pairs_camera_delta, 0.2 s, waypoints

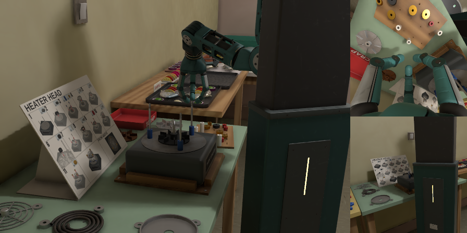R 61 -63 1413, -1 96 30, -4 30 -95, 23, tips 0 -20 152, 17 10 152, -17 10 152. Base. Camera 517, 1 -95 -30

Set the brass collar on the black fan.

position x=+13 y=+5 z=+27 rotation rx=-0.1 ry=+8.6 rz=+2.7 grip=+1 thumb thumb_x=+0 thumb_y=+0 thumb_z=+0 index index_x=+0 index_y=+0 index_z=+0 middle middle_x=+0 middle_y=+0 middle_z=+0 | base forward=+0 left=+0 turn_left=+0.0
